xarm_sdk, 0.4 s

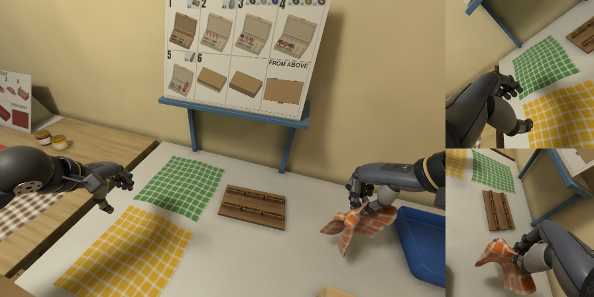R 398 -293 209, -3 -1 -100, 82 58 -3, 0, tips 15 36 125, 22 51 126, 5 52 126, -12 45 121, -28 49 110. L 436 274 173, 1 -1 -100, -98 20 -1, 55, tips 15 -12 124, 21 -82 125, 4 -82 126, -12 -82 122, -28 -84 110. Base. Head 1 38. Camera 136 2 571, 79 2 -62, 3 -100 0
right.set_servo_cartesian([398.5, -293.1, 208.8, -178.1, -0.4, 125.2])
right.set_gripper_position(2)
right.move_thumb(14.9, 35.8, 125.0)
right.move_index(22.0, 50.6, 125.8)
right.move_middle(4.9, 51.6, 125.7)
right.move_ring(-11.9, 44.8, 120.9)
right.move_little(-28.0, 49.4, 109.6)
left.set_servo_cartesian([436.0, 274.1, 173.1, -179.6, -0.3, -101.8])
left.set_gripper_position(489)
left.move_thumb(15.0, -11.7, 124.4)
left.move_index(21.4, -82.3, 125.5)
left.move_middle(3.7, -81.7, 125.8)
left.move_ring(-12.3, -81.9, 121.7)
left.move_little(-27.6, -84.0, 109.5)
base.move(0.0, 0.0, 0.0)
head.move(1.5, 38.2)

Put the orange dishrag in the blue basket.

right.set_servo_cartesian([368.7, -381.0, 208.4, -175.6, -0.3, 111.4])
right.set_gripper_position(0)
right.move_thumb(18.7, 66.9, 111.3)
right.move_index(19.1, 33.3, 118.1)
right.move_middle(4.9, 43.0, 121.5)
right.move_ring(-11.6, 43.8, 120.3)
right.move_little(-27.9, 49.4, 109.6)
left.set_servo_cartesian([436.2, 274.4, 173.0, -179.6, -0.2, -101.8])
left.set_gripper_position(491)
left.move_thumb(15.1, -10.9, 124.3)
left.move_index(20.6, -82.1, 125.3)
left.move_middle(3.7, -81.5, 125.7)
left.move_ring(-12.2, -82.1, 121.7)
left.move_little(-27.6, -84.2, 109.5)
base.move(0.3, 0.0, 0.0)
